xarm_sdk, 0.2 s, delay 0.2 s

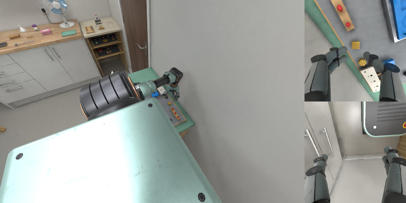R 184 -266 627, 3 -4 -100, 2 100 -4, 126, tips 0 -75 146, 12 74 147, -12 74 147. L 454 514 954, 0 0 -100, -87 50 0, 37, tips 0 28 145, 12 -27 146, -12 -27 147. Base. Head 65 54. Camera 83 68 1682, 25 53 -81, 90 -43 0
right.set_servo_cartesian([184.3, -265.5, 627.4, -177.9, 1.8, 178.9])
right.set_gripper_position(850)
right.move_thumb(0.0, -74.9, 145.6)
right.move_index(11.5, 73.6, 146.7)
right.move_middle(-11.5, 73.6, 146.7)
left.set_servo_cartesian([454.1, 513.9, 954.0, -179.8, -0.1, -120.0])
left.set_gripper_position(251)
left.move_thumb(0.0, 27.7, 145.4)
left.move_index(11.5, -26.5, 146.5)
left.move_middle(-11.5, -26.6, 146.5)
base.move(0.0, 0.0, 0.0)
head.move(64.7, 54.0)

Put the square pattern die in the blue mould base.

right.set_servo_cartesian([184.2, -265.6, 627.3, -177.9, 1.8, 178.9])
left.set_servo_cartesian([452.4, 514.9, 915.9, -180.2, -0.3, -117.9])
left.set_gripper_position(254)
left.move_thumb(0.0, 28.0, 145.4)
left.move_index(11.5, -26.9, 146.6)
left.move_middle(-11.5, -26.9, 146.6)
